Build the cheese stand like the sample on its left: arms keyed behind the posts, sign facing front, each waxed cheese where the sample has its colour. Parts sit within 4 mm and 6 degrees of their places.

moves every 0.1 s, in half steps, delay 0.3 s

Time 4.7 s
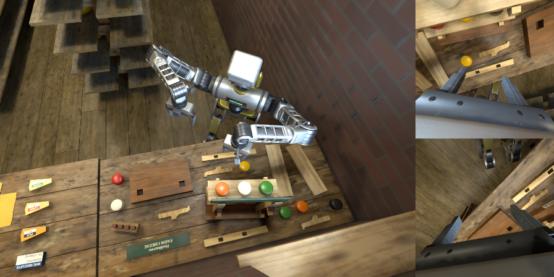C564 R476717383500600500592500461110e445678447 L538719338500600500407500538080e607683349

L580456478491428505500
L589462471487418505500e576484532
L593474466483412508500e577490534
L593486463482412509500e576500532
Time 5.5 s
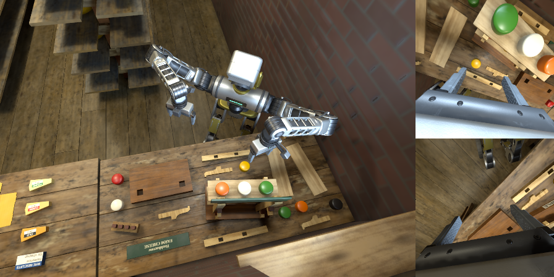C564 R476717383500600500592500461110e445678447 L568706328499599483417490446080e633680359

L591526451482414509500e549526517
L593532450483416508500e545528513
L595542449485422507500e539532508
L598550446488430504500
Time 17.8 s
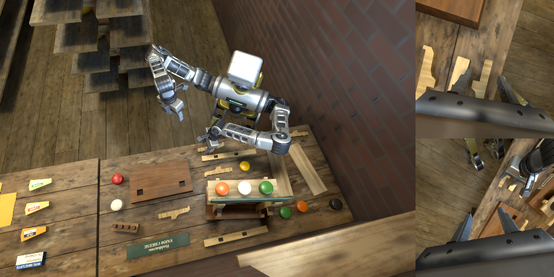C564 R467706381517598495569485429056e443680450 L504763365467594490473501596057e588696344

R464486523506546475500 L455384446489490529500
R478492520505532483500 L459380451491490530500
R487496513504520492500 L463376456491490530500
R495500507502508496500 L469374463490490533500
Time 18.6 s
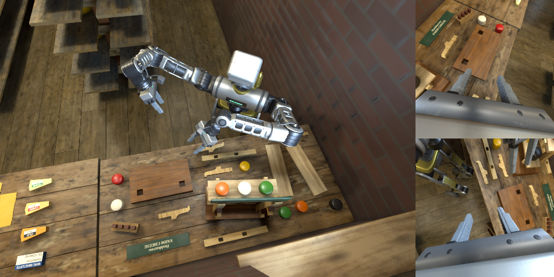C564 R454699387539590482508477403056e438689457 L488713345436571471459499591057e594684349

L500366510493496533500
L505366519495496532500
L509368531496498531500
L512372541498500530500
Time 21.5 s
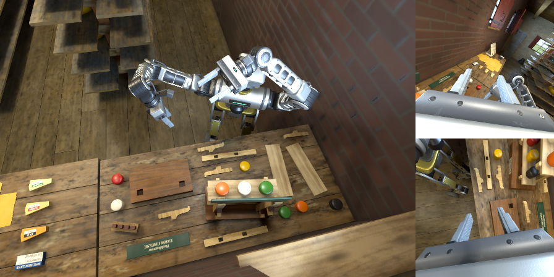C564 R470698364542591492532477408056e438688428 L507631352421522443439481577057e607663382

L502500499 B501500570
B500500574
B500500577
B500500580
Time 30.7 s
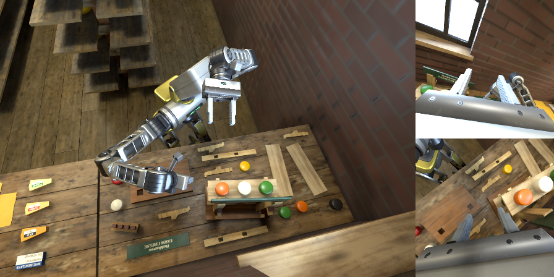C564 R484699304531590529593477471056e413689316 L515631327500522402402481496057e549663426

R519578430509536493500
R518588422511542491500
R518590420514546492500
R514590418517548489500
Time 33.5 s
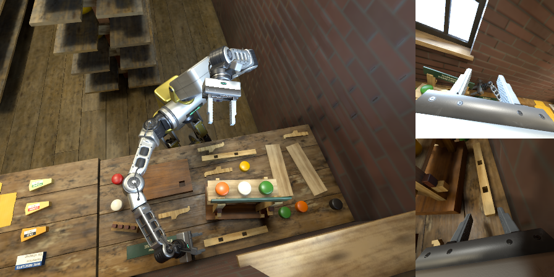C564 R506764246567573514520500402056e432717300 L514631327500522402402481496057e549663426

R560508509
R549506507
R534504504
R520502502
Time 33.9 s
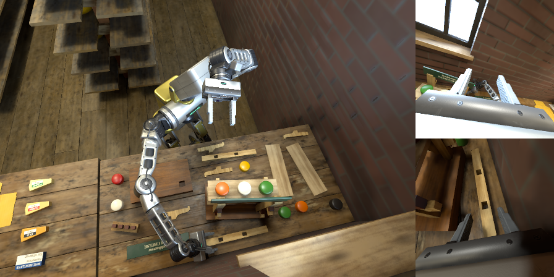C564 R520766248566574514520500402056e444718299 L515631327500522402402481496057e549663426

R508500501
hold
hold
R507508502
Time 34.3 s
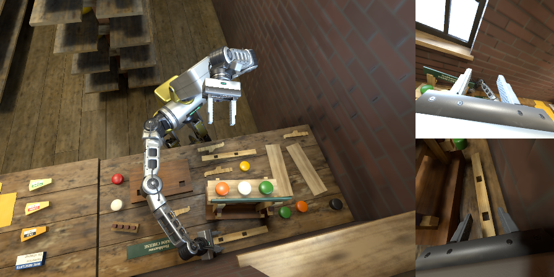C564 R525766248566573513520500402056e448719300 L514631327500522402402481496057e549663426

R517518505
R529532508502500499500
R537540509
R537540509
R532532508
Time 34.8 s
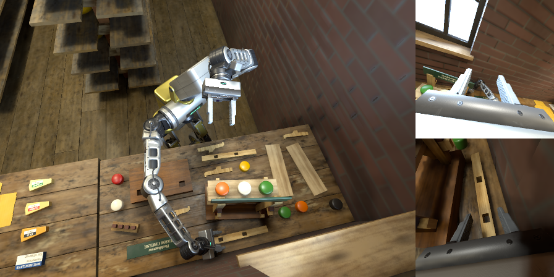C564 R528769249567573514520500402056e450721300 L514631327500522402402481496057e549663426

R521524504
R512514503
R506506501
hold
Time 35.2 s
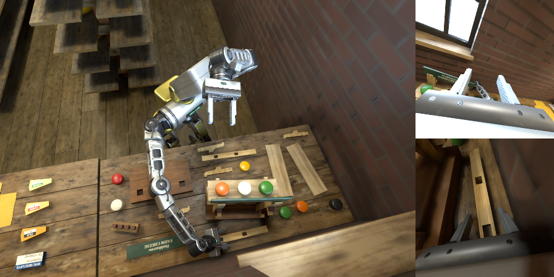C564 R535777251567573514520500402056e457726301 L515631327500522402402481496057e549663426

hold
hold
R500500500500500500460
R500500500500500500460
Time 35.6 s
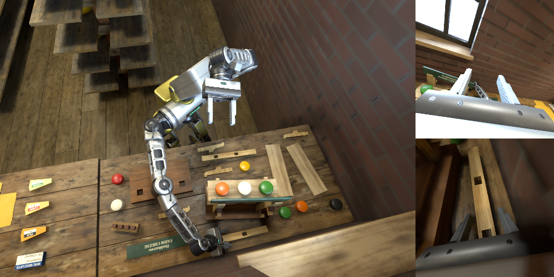C564 R536778251567573514520500402056e458726301 L514631327500522402402481496057e549663426

R500500500500500500460
hold
hold
hold
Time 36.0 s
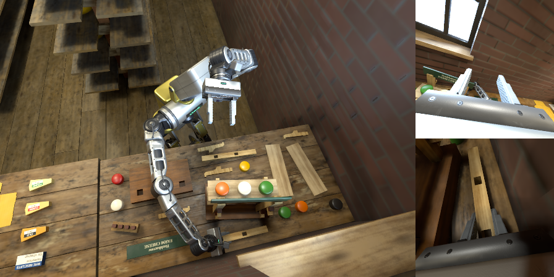C564 R536778251567573514520500402030e458726301 L514631327500522402402481496057e549663426

R500488500
R496476498
R482466496
R462468494
R435476488
R412484485
R400486489
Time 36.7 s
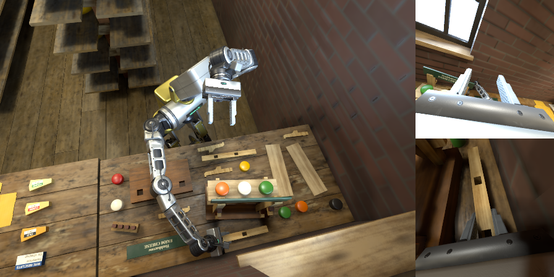C564 R534773250567573514520500402030e453722300 L515631327500522402402481496057e549663426

R398488493
R398488496e418484508
R398490499
R397488502
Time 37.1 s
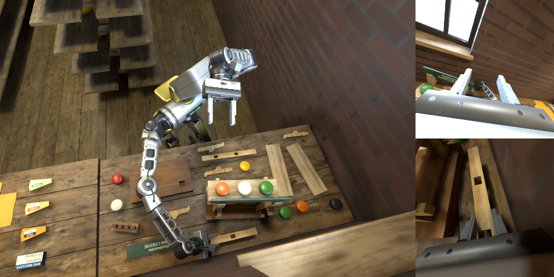C564 R515770248567573514520500402030e435720299 L514631327500522402402481496057e549663426

R400488505
R408488506
R422488508501502502500
R447478516502508506500
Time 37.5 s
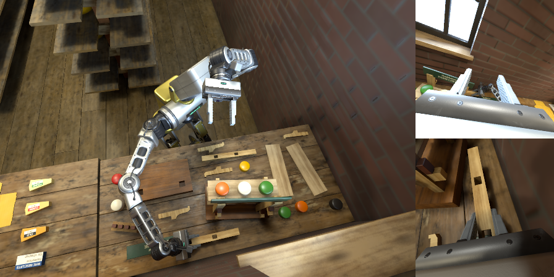C564 R493767248567573514520500402030e418718303 L514631327500522402402481496057e549663426

R471468528504516512500
R488456540511530517500
R497452551519542518500
R503452556525552519500
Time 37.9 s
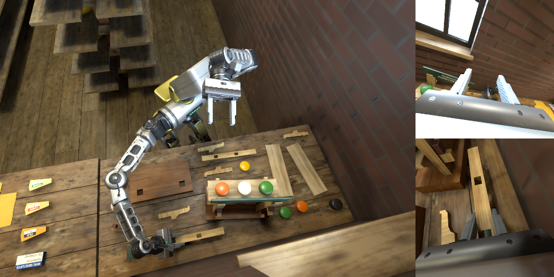C564 R479764251565575512516502401030e406719308 L514631327500522402402481496057e549663426

R508456555525556519500
R510458555525560519500
R509462557524564517500
R509466557521566514500
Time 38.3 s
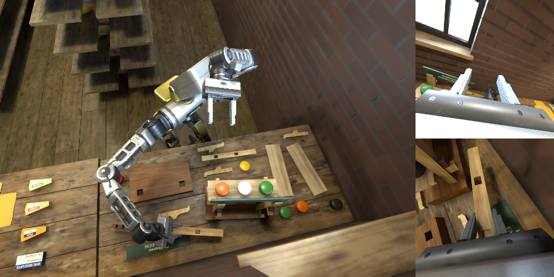C564 R478754261556583502482515403030e398719313 L514631327500522402402481496057e549663426

R512468557518568514500
R513470556517568512500e510474497
R514474557514570512500
R513476559512570509500
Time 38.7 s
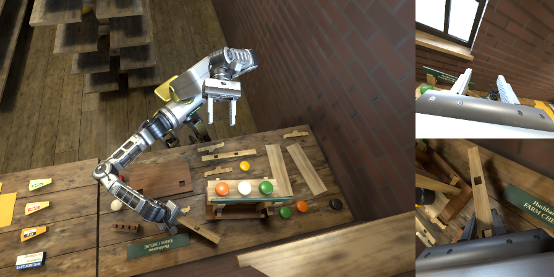C564 R480747273544589492439524425030e397718314 L514631327500522402402481496057e549663426

R512480561509570508500
R514482563505572506500
R516484566502572506500e536442494
R516486569498572504500e547432499
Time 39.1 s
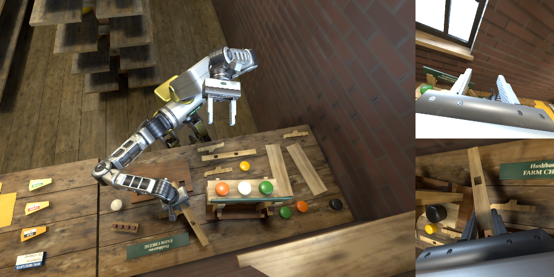C564 R483741286530594481408523467030e401711312 L514631327500522402402481496057e549663426

R517490573494570505500e557426501
R518494578489566506500e569422504
R519498579487560505500e584416513
R518504582484542512500
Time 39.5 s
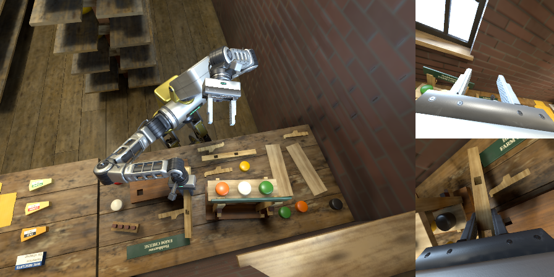C564 R486738300512594469403518518030e411698312 L515631327500522402402481496057e549663426

R520510584485524520500
R520514581484512522500
R519518576484508522500
R518524575486508521500e613454554
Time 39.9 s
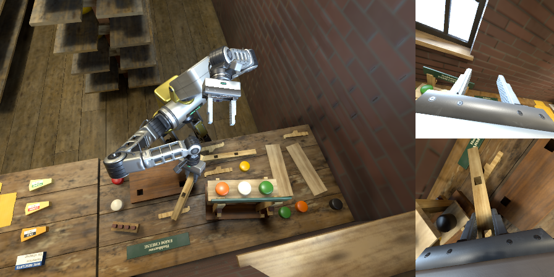C564 R490738317491590458414515550030e431681315 L514631327500522402402481496057e549663426

R517528573488508520500e609454572
R517532568489508519500e603462580
R515534562490508516500e594474584
R512532551493506513500e579490568
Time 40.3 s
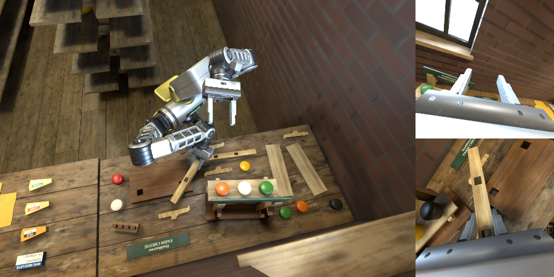C564 R494743333474582450416507554030e455670327 L515631327500522402402481496057e549663426

R509526541495504509500e560502547
R505520526495502507500e540504532
R504512515497500505500e524500527
R502504506e511498517
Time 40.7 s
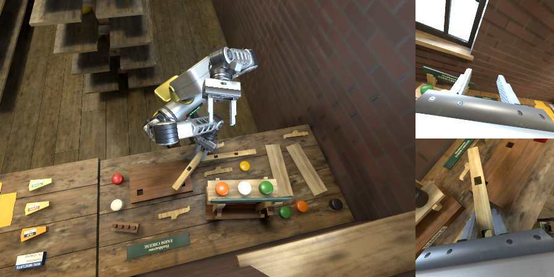C564 R497750346462575446419501558030e472667341 L515631327500522402402481496057e549663426

hold
hold
hold
B499500499
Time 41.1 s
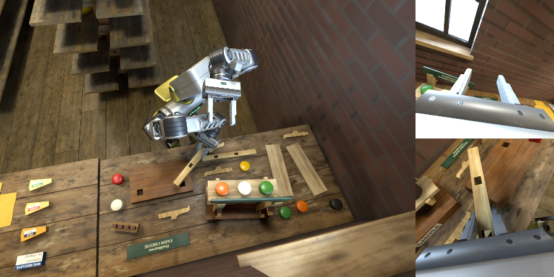C564 R498752349460573445419500559030e476667345 L514631327500522402402481496057e549663426

B494500490
B485500474
B475501457
R496498501 L494498502 B467502444
L494498502 B462502436
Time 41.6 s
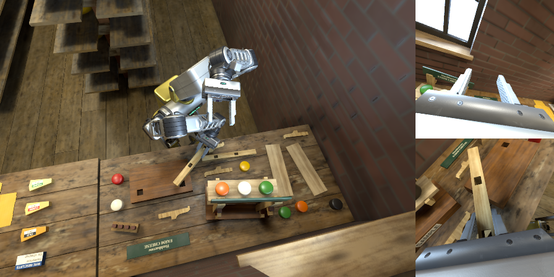C564 R496752349459573445420500560030e471667346 L512631327498522402402481498057e547663425

B461502434
B465502439
L503500500 B472502451
B481501467
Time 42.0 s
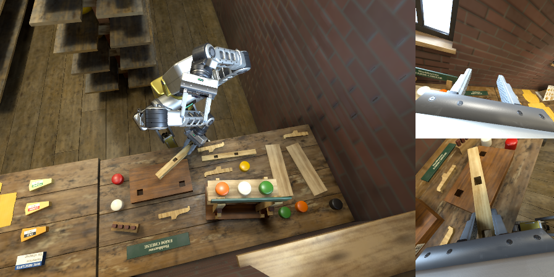C564 R474752357450573453431500573030e448667359 L486631333481522404403481514057e536663423

L506502498 B491500484
B499500490
R504500499 B504500480
R502500499 B505500463
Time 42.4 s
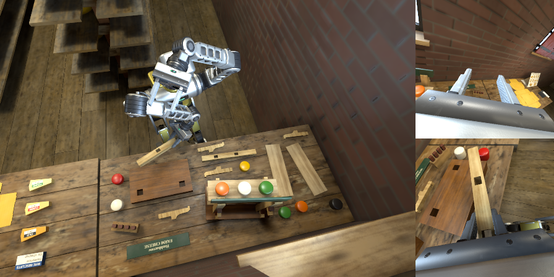C564 R458752365445573460441500581030e435667369 L466630341469522407405481527057e530663423

R497500500 B505500448
B505499438
R498500501500502500500 L497500500 B506499431
B506500429
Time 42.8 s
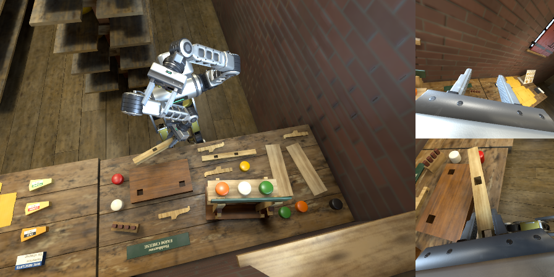C564 R453752364442573464448500585030e429667369 L460631338462522410408481534057e529663414

B506500432
B506500439
L501498502 B505499450
B503500464
